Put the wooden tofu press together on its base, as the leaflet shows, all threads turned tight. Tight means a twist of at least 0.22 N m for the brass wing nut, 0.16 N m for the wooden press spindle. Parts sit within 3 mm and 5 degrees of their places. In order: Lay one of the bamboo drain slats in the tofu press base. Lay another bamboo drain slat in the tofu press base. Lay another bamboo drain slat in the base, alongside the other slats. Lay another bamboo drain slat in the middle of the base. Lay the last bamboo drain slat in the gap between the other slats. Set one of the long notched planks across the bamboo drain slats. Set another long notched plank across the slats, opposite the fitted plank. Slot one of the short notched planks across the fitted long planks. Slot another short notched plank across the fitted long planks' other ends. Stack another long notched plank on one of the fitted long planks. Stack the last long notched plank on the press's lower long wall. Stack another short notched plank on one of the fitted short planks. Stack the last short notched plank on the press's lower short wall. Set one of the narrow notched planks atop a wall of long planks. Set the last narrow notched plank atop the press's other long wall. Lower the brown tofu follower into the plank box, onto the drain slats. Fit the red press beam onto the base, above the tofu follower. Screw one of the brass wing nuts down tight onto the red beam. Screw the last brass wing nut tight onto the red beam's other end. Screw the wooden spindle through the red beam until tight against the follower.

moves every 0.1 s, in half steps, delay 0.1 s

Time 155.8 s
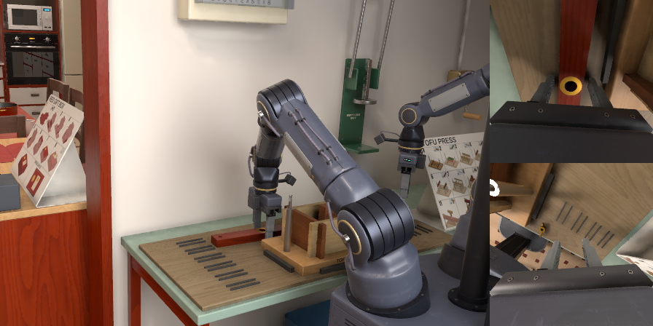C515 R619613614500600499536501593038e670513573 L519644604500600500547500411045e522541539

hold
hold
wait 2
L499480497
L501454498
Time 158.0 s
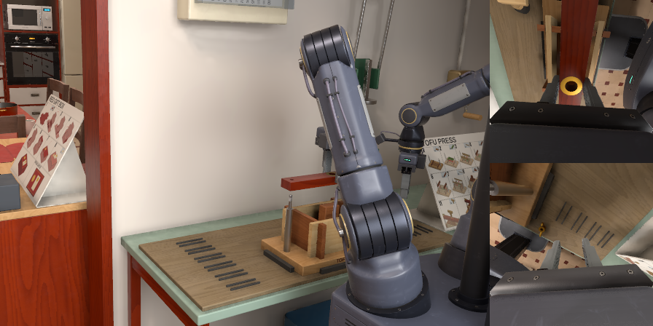C515 R619613615500600499536501593038e670513573 L561596584500600500553501415040e540511513

L499508497
hold
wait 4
L498498496
hold
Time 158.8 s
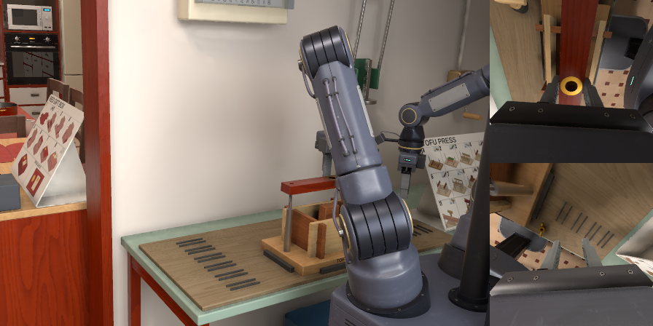C515 R619613615500600499536501593038e670513573 L561598584500600500553501415040e540512514

hold
hold
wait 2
L500500500498500499500
L498504499
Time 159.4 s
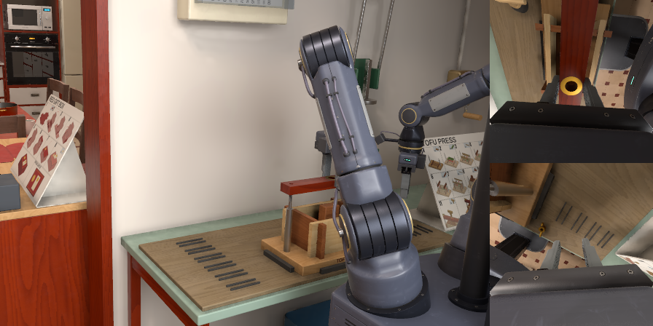C515 R619613615500600499536501593038e670513573 L561598584500600500553500415040e540512514

L499506497
L500508496
L501508498
L499508497
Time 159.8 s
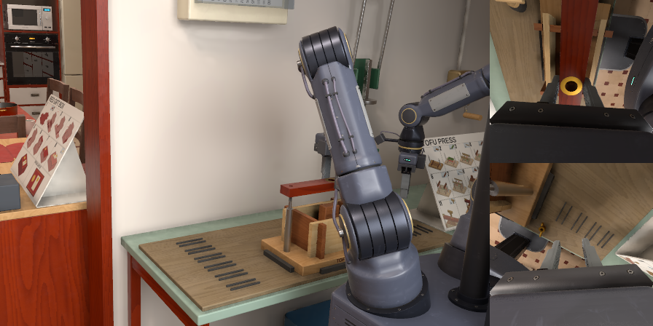C515 R619613615500600499536501593038e670513573 L561600584500600500553500415040e540512515

L499508497
L499508497
L501510498
L499510497
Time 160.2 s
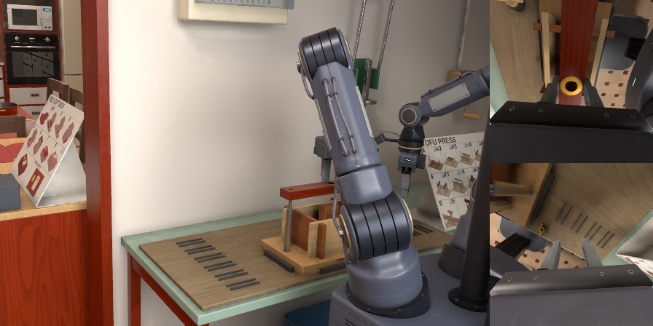C515 R619613615500600499536501593038e670513573 L561602584500600499553500415040e540513515

L499508497
L499508497
L501508498
L501508498
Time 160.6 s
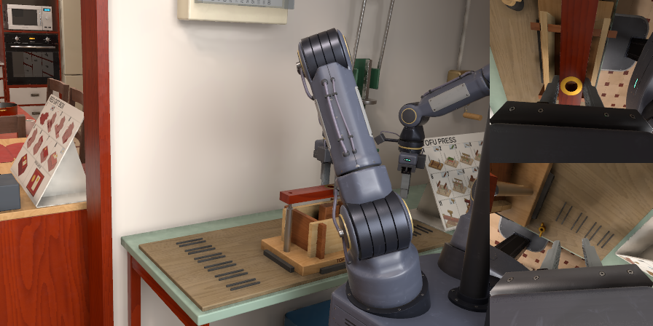C515 R619613615500600499536501593038e670513573 L561604584500600499553499415040e540513516

L499506497
L499508497
L499508497
L499508497
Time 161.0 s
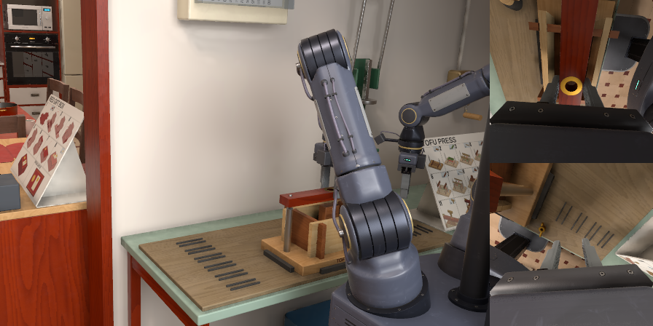C515 R619613615500600499536501593038e670513573 L561606584500600500553500415040e540513517

L499508497
L499510497
L501510498501500498510
hold
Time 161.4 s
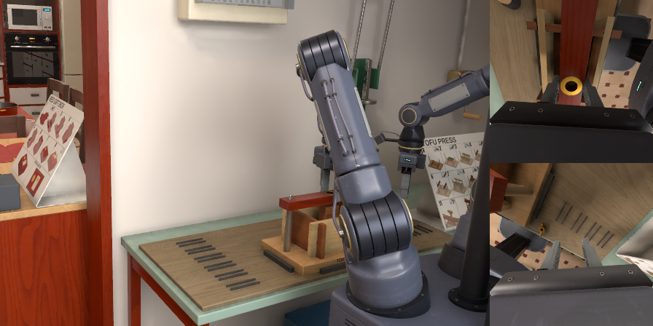C515 R619613615500600499536501593038e670513573 L561609584500600500553500415040e539514518

hold
hold
L499500497
hold
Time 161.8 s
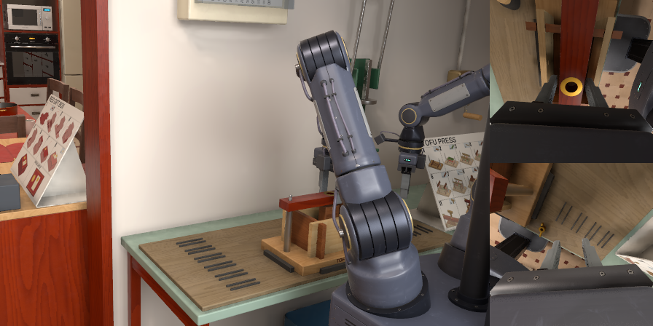C515 R619613615500600499536501593038e670513573 L561609584501600500553499415050e539514518

hold
hold
R496512483 L499480497
R491526466 L498458496
R484548440 L493440488500494500500
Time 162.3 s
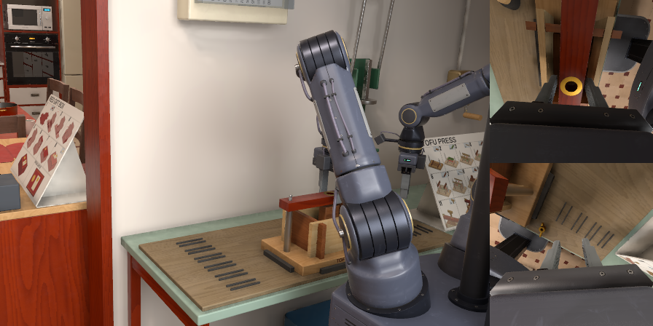C515 R618615613500600499536501593038e670513573 L561607584501600500553499415050e539513516

R477566424 L482436477500486500500
R474576417503500499500e476516542 L455454455500472500500
R474576422 L430478432500456500496
R482564446 L414494415500444500500
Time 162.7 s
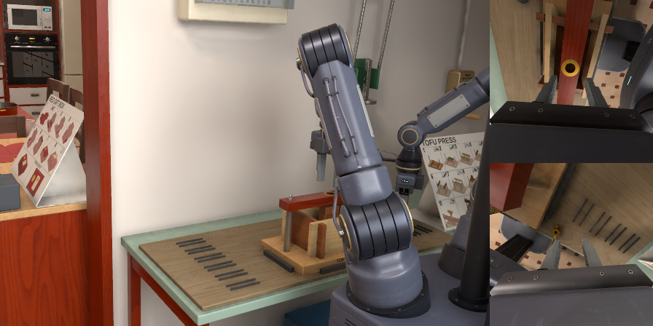C515 R614629598500600500536500593038e665516581 L554596578501600500565500424050e538509504

R493546474 L410496410500442500494
R498524492 L407494408499440502500
R499508497 L407494408499440502500
L405494407499438502500
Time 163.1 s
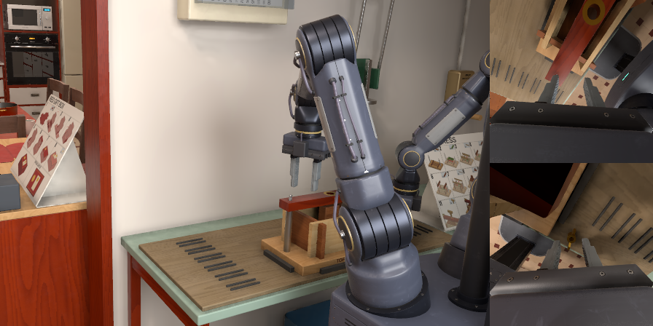C515 R612637593500600501536500593038e661518585 L536595560500600501590500457044e536506485

L405496407500438500496
L407496408498440499500
L407494408497442501500
L409494409499440502500
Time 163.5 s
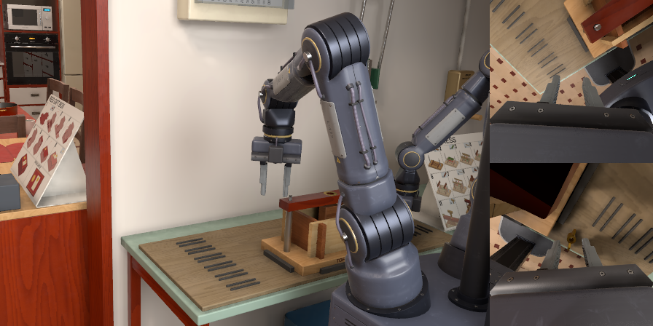C515 R612637593500600501536500593038e661518585 L516595541501600501600499499040e539506470

L409494409499440502497
L416496416499444502500
L422496424499450502500
L443496445500464500500
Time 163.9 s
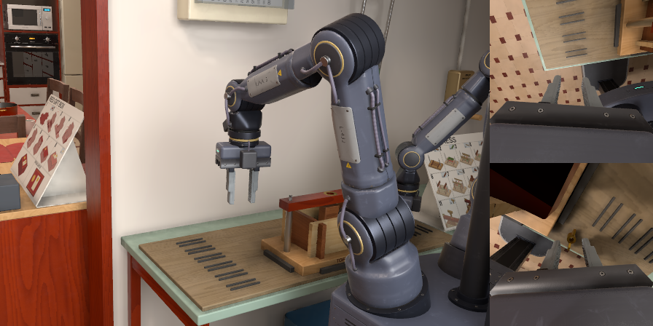C515 R612637593500600501536500593038e661518585 L498594523500600501592500540037e542507464

L464496463500478500500
L486498481499490502500
L495498492499496502500
hold
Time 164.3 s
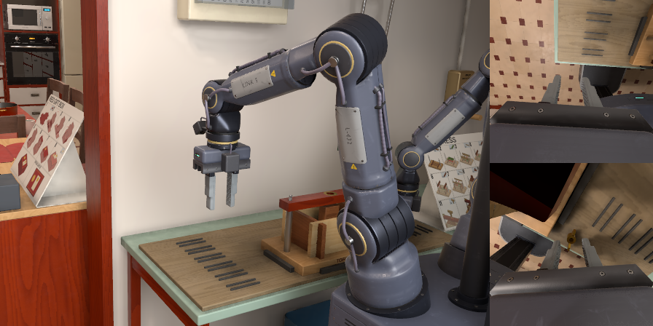C515 R612637593500600501536500593038e661518585 L491593516500600500585500553037e542507463

hold
hold
L503498499500500500500
R501504498
R500512500
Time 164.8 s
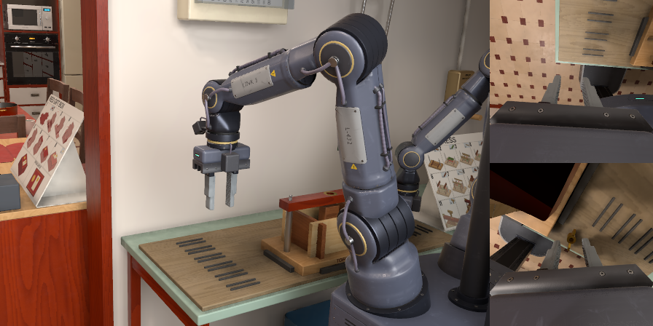C515 R612637593500600501536499593038e661518586 L491593516500600500585500553037e542507464

R500520500498500499500
R500524500
R501524498
R502522497
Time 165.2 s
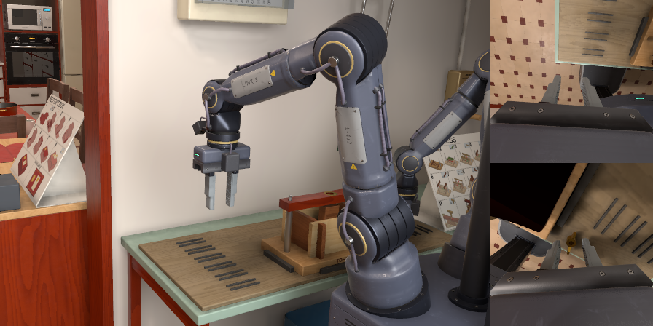C515 R612642593500600500536500593038e658521590 L491593517500600500585500553037e542507464

R502516497
hold
hold
hold
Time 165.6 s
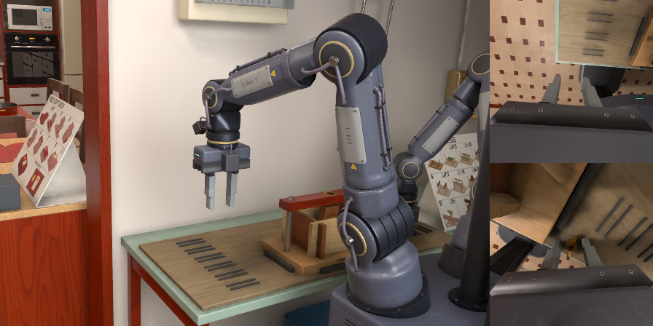C515 R612645593500600500536500593038e657522591 L491593516500600500585500553037e542507464

R500500500500500500462
hold
hold
R501498498
hold
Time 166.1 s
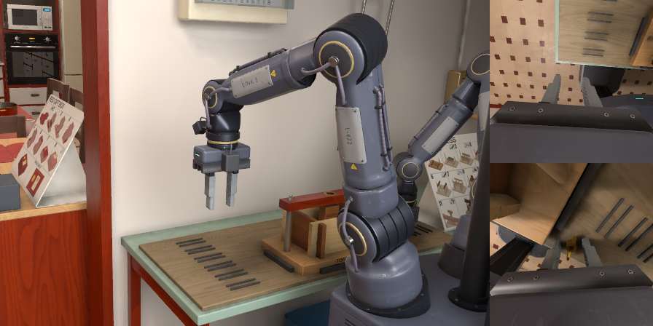C515 R612645593501600500536500593030e657522591 L491593516500600500585500553037e542507464

hold
hold
hold
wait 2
R501480498
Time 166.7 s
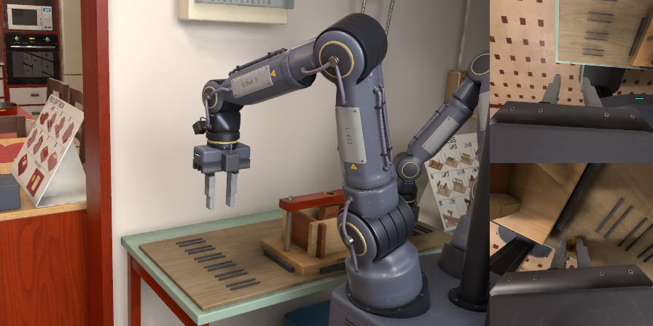C515 R612645593501600500536500593016e657522591 L491593516500600500585500553037e542507464

R501456498
R503424499
R503402499
R497388501
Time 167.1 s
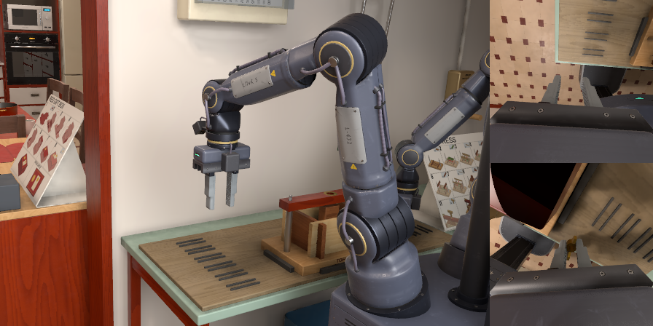C515 R612631593500600500536500593016e664515580 L491593516500600500585500553037e542507464

R490384501
R477382507
R461388513
R436402523
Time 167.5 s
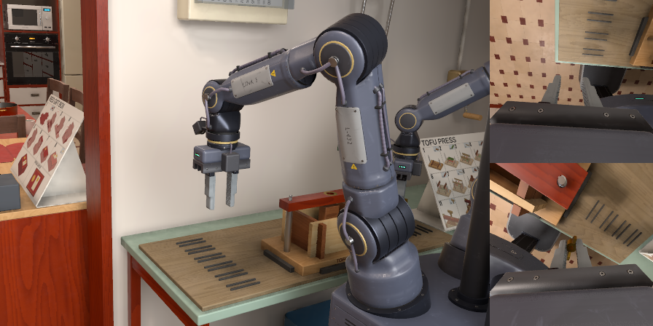C515 R607607595500600500536500593016e669510567 L491593516500600500585500553037e542507464

R420424529500502500500
R417446530 L501500498
R432466525500502500500
R458492514
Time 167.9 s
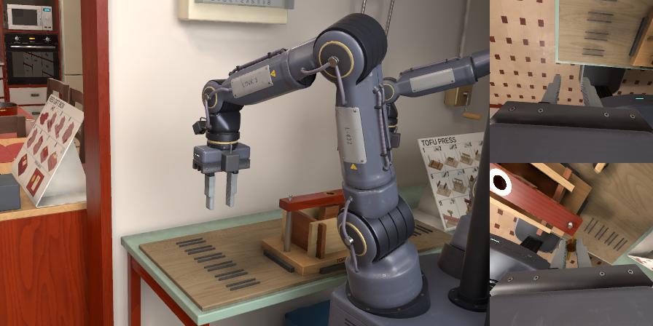C515 R592595601501600499537500593016e661512576 L491593516500600500585500553037e542507464

R481512507
R496518502
R500516500e500508512
hold
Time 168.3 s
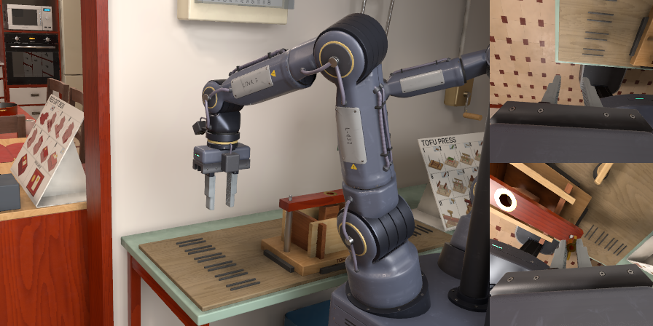C515 R589598602501600500537500593016e659514579 L491593516500600500585500553037e542507463

hold
hold
R503502499
R503506499
R503510499
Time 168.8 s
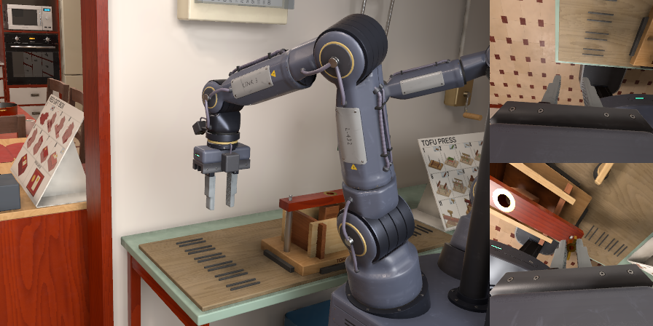C515 R589598602501600500537500593016e659514579 L491593516500600500585500553037e542507463

R501510498
R501510498
R501510498
R501510498
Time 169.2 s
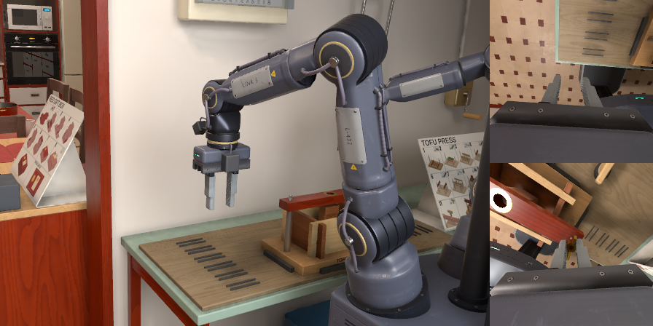C515 R589601602501600500537500593016e659515580 L491593516500600500585500553037e542507463

R501510498500502500500
R503510499
R501510498
R501498498
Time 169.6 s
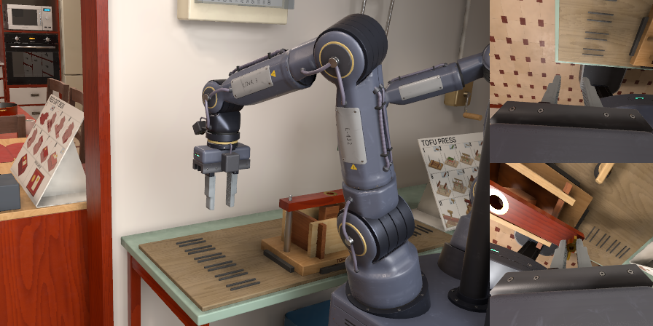C515 R589602602501600500538500593016e658515581 L491593516500600500585500553037e542507464

hold
hold
hold
hold
hold
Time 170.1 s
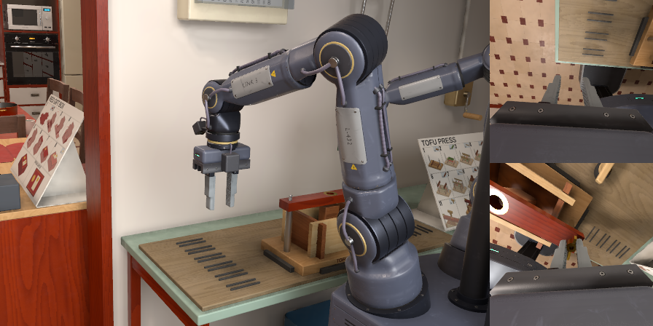C515 R589602602501600500538500592016e658515581 L491593516500600500585500553037e542507463

R501498498500544500500
R501498498500588500500
R503498499500610500500
R503498499500610500500
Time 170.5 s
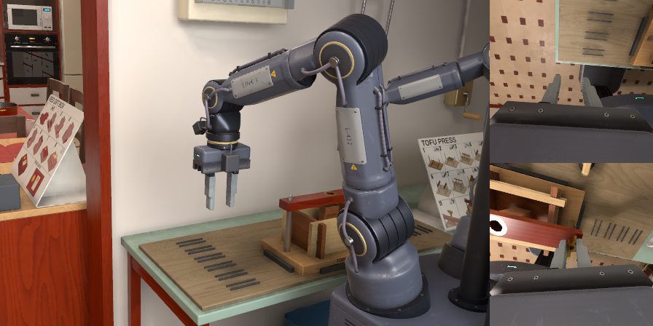C515 R589602602500600499577500564016e657513579 L491593516500600500585500553037e542507463

R503498499501614498500
R503498499501612498500
R503498499501612498500
R503498499501612498500
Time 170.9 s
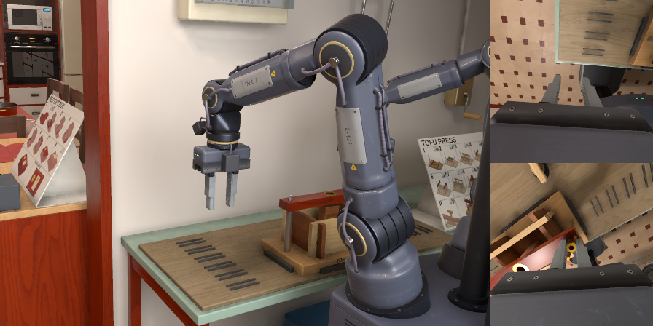C515 R589602602500600499599500488016e655511575 L491593516500600500585500553037e542507463

R503498499501610498500e494496494
R504498498501612498500
R504498498501610498500
R504498498499612497500
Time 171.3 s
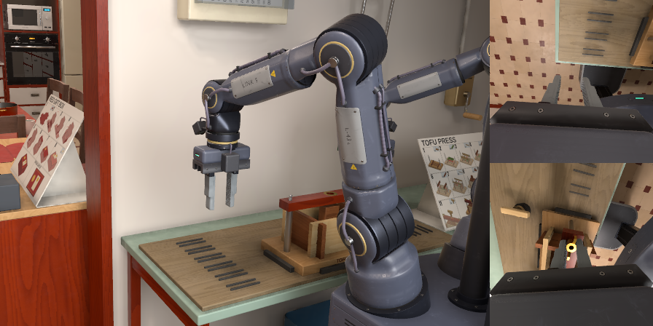C515 R589602602500600500562500421016e654510573 L491593516500600500585500553037e542507463

R504498498499612497500
R502498497499606497500
R502498497499580497500
R502498497501552498500
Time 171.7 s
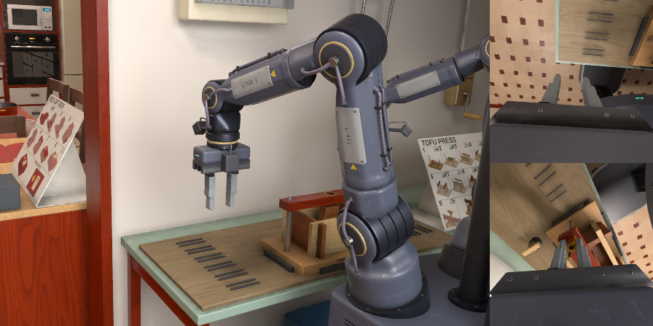C515 R589602602500600500491500400016e652509571 L491593516500600500585500553037e542507463

R502498497500534500500
R502498497498532499500
R502498497498532499500
R502500497498530499500e483492482
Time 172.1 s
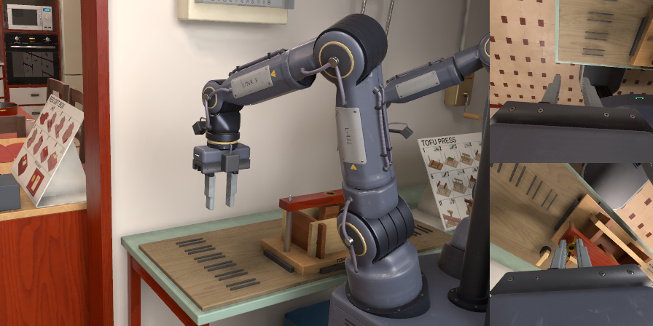C515 R589602602500600500471500404016e652509570 L491593516500600500585500553037e542507463

R502500497500528500500e467486462
R502498497500520500500
hold
hold
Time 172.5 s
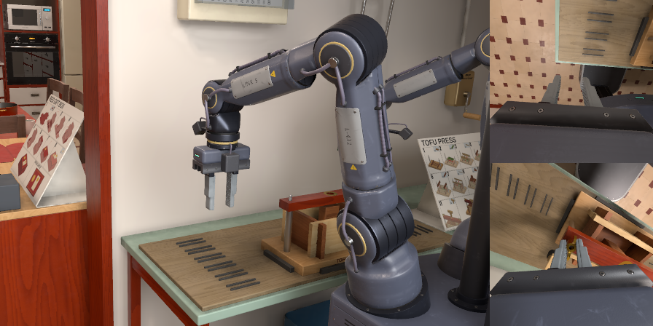C515 R589602602500600500457500410016e648507565 L491593516500600500585500553037e542507463

R501498498500498500539
R505498496500494500500
R514496485500474500500
R525492471500450500500
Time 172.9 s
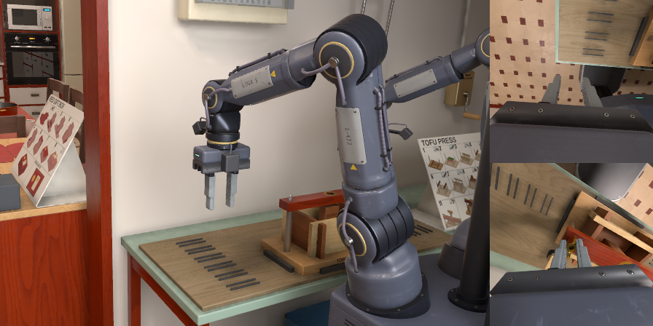C515 R589602601500600500463500407017e649507565 L491593516500600500585500553037e542507463

R536488462500434500500
R534488462500432500500
R521492459498434499500
R506498457498436499500
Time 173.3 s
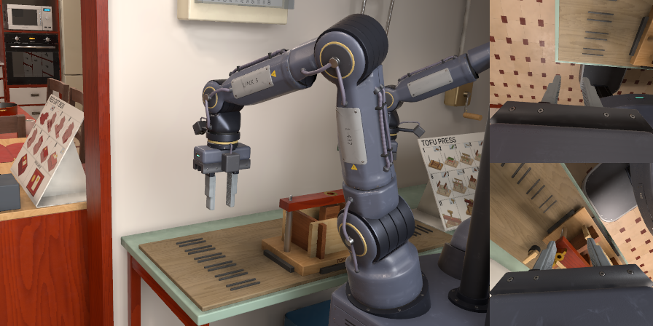C515 R595600593500600500510500400055e657506561 L491593516500600500585500553037e542507464

R488500464500436500500
R473500478500436500500
R463498505500434500500
R466500531500436500500
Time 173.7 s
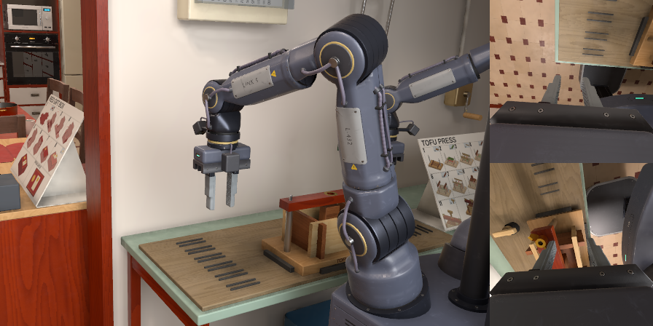C515 R591600589501600500553500415054e655506562 L491593516500600500585500553037e542507464

R490500553499434502500
R514500564499434502500
R535498568500434500500
R545498560500436500500
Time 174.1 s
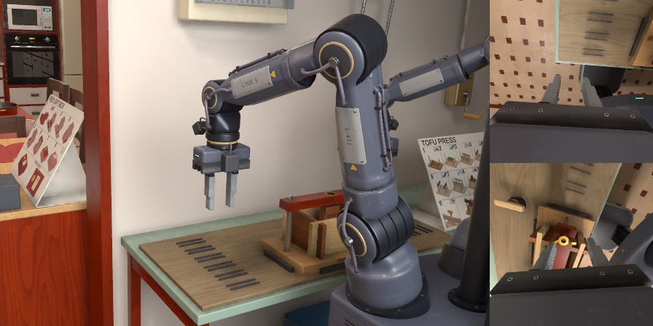C515 R593600603501600500589499454055e653508567 L491593516500600500585500553037e542507464

R557500534500436500500
R559500504500436500500
R542498479500434500500
R520498465500434500500
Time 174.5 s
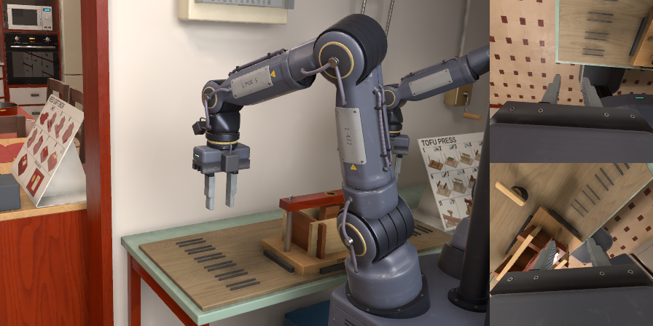C515 R602600604500600500600500499055e660507565 L491593516500600500585500553037e542507463

R491500461500434500500
R474500467500434500500
R454500490500434500500
R445500515500434500500
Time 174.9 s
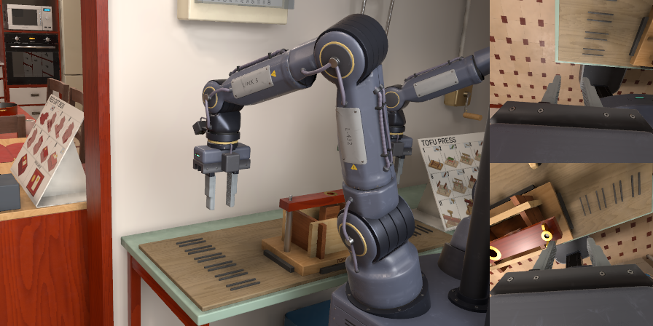C515 R598601599501600500592499538054e659508566 L491593516500600500585500553037e542507464

R441500536499434502500
R451500552499436502500
R473500565499434502500
R500500564500434500500
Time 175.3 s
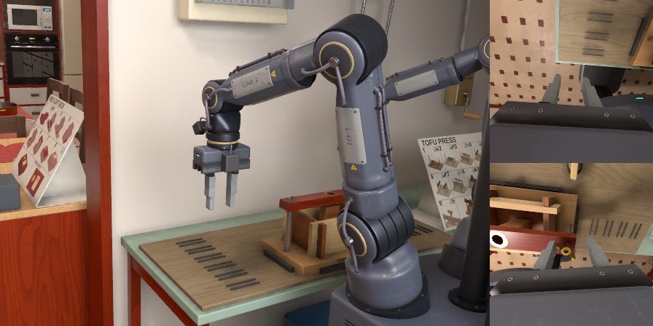C515 R588601609501600499564500577055e651511575 L491593516500600500585500553037e542507464

R523500543502436501500
R537498516502436501500
R542498494500434500500
R536498478500434500500
